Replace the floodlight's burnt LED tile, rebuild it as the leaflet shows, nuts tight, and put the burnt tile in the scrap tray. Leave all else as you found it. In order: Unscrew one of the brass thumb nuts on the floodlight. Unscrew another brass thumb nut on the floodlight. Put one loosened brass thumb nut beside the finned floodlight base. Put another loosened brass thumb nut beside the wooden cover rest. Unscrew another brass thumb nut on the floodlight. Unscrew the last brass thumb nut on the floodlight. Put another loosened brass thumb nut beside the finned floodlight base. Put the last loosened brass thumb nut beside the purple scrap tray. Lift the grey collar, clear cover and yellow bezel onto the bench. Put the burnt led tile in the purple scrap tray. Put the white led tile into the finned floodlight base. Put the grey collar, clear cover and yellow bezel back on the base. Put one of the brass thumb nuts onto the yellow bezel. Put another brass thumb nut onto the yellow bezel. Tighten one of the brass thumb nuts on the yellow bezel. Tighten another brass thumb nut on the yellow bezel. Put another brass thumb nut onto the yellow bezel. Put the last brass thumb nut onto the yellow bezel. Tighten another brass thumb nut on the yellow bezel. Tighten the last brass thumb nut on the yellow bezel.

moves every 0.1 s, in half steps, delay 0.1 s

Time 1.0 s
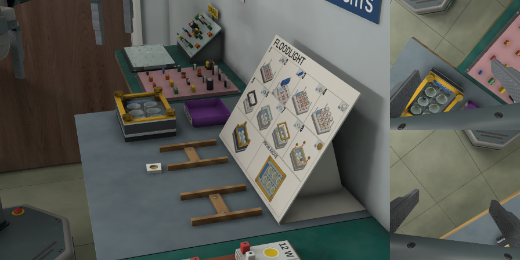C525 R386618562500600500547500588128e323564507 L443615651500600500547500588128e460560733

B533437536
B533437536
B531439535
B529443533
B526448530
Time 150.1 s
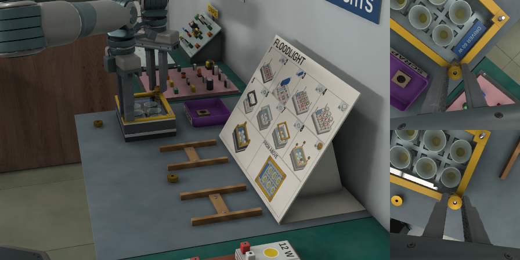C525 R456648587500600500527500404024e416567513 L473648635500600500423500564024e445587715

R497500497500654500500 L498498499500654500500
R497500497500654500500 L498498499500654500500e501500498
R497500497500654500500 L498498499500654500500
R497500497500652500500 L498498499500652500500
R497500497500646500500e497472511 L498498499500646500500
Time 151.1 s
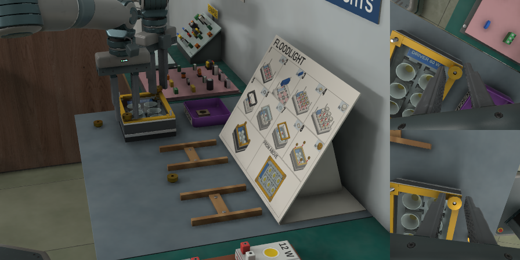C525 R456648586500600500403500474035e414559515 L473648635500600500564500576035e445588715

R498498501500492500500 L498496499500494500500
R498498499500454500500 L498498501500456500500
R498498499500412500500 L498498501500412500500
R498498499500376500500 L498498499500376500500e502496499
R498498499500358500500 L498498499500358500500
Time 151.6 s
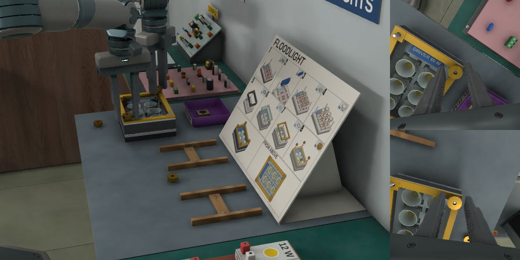C525 R456648587500600500413500451035e415561514 L473648635500600500544500590035e445588715

R498498499500350500500 L498496499500350500500
R498498499500348500500 L498496499500348500500
R498498499500348500500 L498498499500348500500
R498500499500348500500e503520495 L498498499500348500500
R498498499500348500500 L498498499500348500500
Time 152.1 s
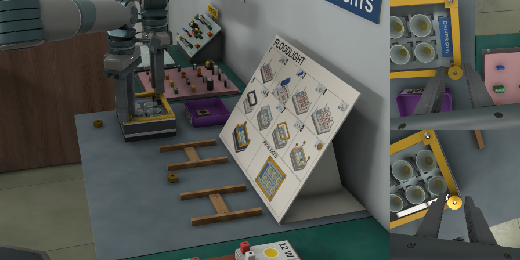C525 R456648586500600500492500400035e415567513 L473648635500600500450500587035e445587715

R498498499500346500500 L498498499500346500500
R496498499500346500500 L498498499500346500500e503496495
R498500499500346500500 L498498499500346500500
R498498499502348499500 L498498499500348500500
R498498499500348500500 L498498499500348500500
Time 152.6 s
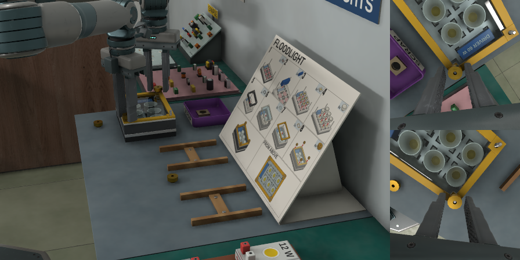C525 R456648586500600500580500440035e416570512 L473648635500600500400500504035e445587715

R498498499500348500500 L498498499500348500500
R498498499500348500500 L498498499500348500500
R498498501500348500500 L498498499500346500500e503498495
R498498499500348500500 L498498499500346500500
R498498499500346500500e502514501 L498496499500346500500
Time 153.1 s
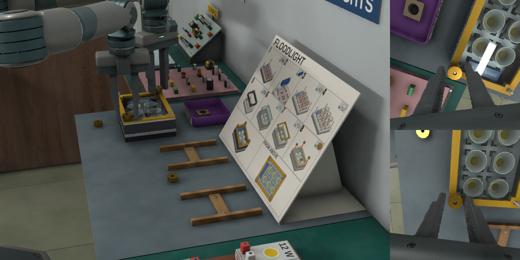C525 R456648587500600500594500535035e416574511 L473648635500600500443500418035e445587715

R498500499500346500500 L498496499500348500500
R498498499500346500500 L498498499500348500500
R498498499500348500500 L498498499500348500500
R498498499500348500500 L498498499502348499500e503498497
R498498499498348501500 L498498499500346500500
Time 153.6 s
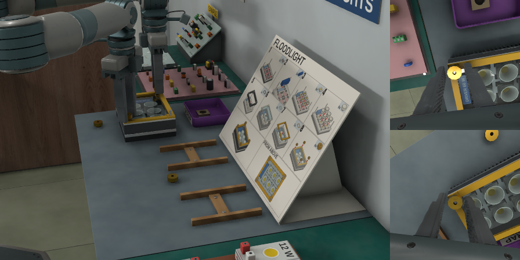C525 R456648587500600500520500598035e416576511 L473648635500600499539499408035e445587715

R498498499500348500500 L498498499500346500500
R498498499500354500500e504510505 L498498499500354500500
R498498499500392500500 L498498501500392500500
R498498499500434500500 L498496499500436500500
hold
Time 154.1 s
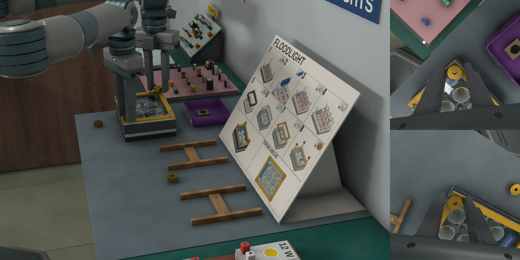C525 R456648586500600500435500576035e416578511 L473648635500600500597500474035e445587715

R498498499499490498465 L498498499500490500465
hold
R498498499
R498498499500500500500 L498498499
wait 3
R498498499500544500500 L498498499500544500500
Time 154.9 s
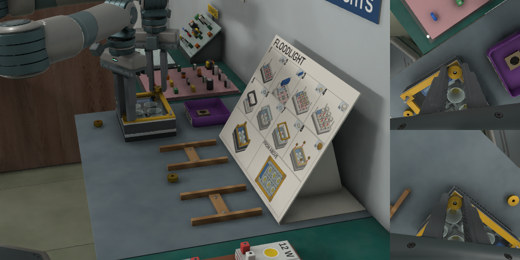C525 R456648587500600500430500571024e416578511 L473648635500600500598500482024e445587715

R498498499500590500500 L498498499500590500500
R498498499500628500500 L498498499500628500500
R498498499500644500500e502492506 L498498499502644499500e505498496
R498498499500650500500 L498498499502650499500
R498498499500652500500 L498498499502652499500
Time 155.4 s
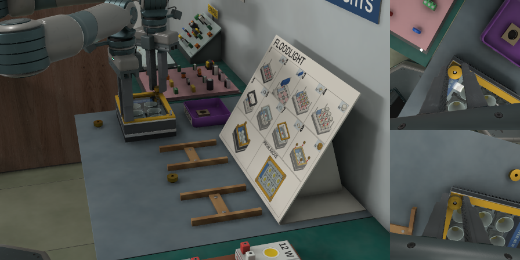C525 R456648587500600500485500599024e416577511 L473648635500600500569500427024e445587715

R498498499500652500500 L498498499500652500500
R498498499500652500500e502488506 L498498499500652500500
R498498499500654500500 L498498499500654500500
R498498499500654500500 L499498498500654500500
R497498497500654500500 L499498498500654500500
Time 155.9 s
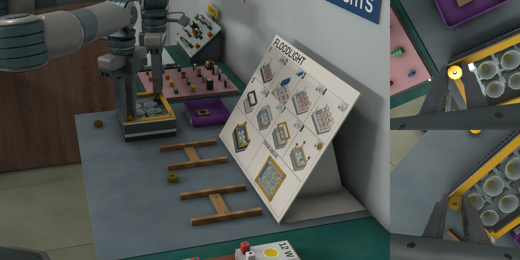C525 R456648587500600500575500566024e416574512 L473648635500600500475500403024e445587715

R497498497500652500500e499486502 L499498498499652498500e501498498
R497498497500652500500 L499498498499652498500
R497498497500652500500 L497498497499652498500
R497498497500654500500 L497498497499654498500
R497498497500654500500 L497498497499654498500
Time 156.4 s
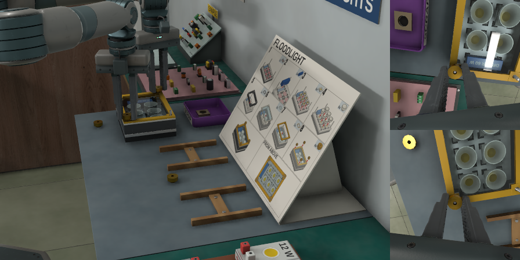C525 R456648587500600500596500472024e416571512 L473648635500600500405500469024e445587715

R497498497500654500500e500482506 L497498497499654498500
R495498497500654500500 L497498497500654500500
R495498497500652500500 L497498497500654500500e501500498
R495498497500652500500 L497498497500652500500
R495498497500652500500 L497498497500652500500
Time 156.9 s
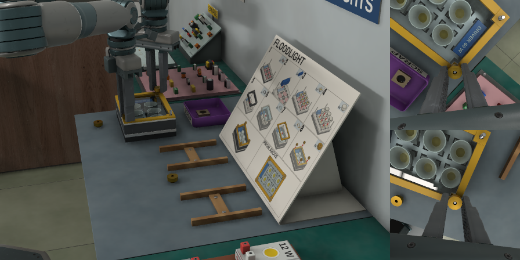C525 R456648587500600500527500404024e416567513 L473648635500600500423500564024e445587715

R495498497500654500500 L497498497500652500500
R495498497500654500500 L497498497500654500500e501502498
R496498499500654500500 L497498497500654500500
R496498499500652500500e497472511 L495498497500654500500
R496498499500646500500 L495498497500646500500
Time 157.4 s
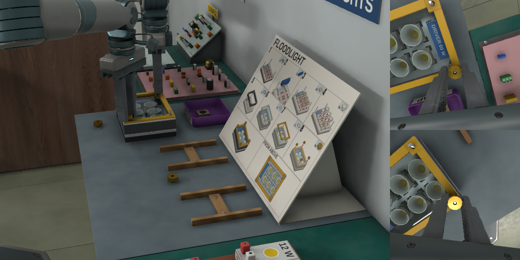C525 R456648587500600500433500426024e415563514 L473649635500600500513500599024e445587715

R496498499500608500500 L496498499500608500500
R496498499500564500511 L496498499500564500511
hold
hold
L498498499
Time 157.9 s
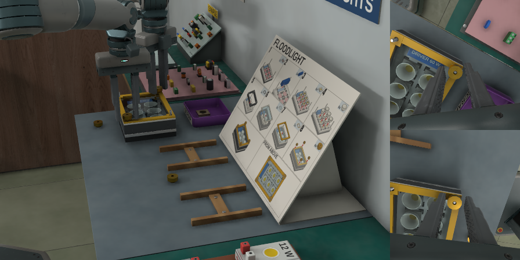C525 R456648587500600500403500474035e415560515 L473649635500600500565500576035e445588715

R499498498500494500500 L498498499500494500500
R499498498500456500500 L498498499500456500500e501496498
R498498499500412500500 L498498499500412500500
R498498499500376500500 L498496499500376500500
R498500499500358500500 L498498499500358500500
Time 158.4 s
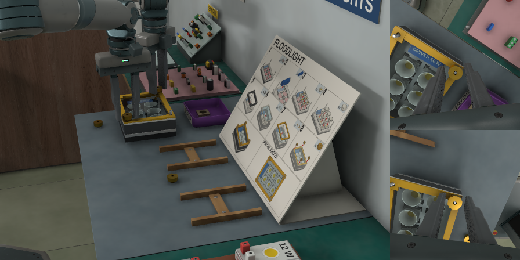C525 R456648587500600500413500451035e415562514 L473649635500600500544500590035e445587715

R498500499500352500500 L498498499500350500500e502498499
R498498499500348500500 L498498499500348500500
R498498499502348499500 L498496499500348500500
R498498499502346499500e502522493 L498496499500348500500
R498498499502348499500 L498496499500348500500
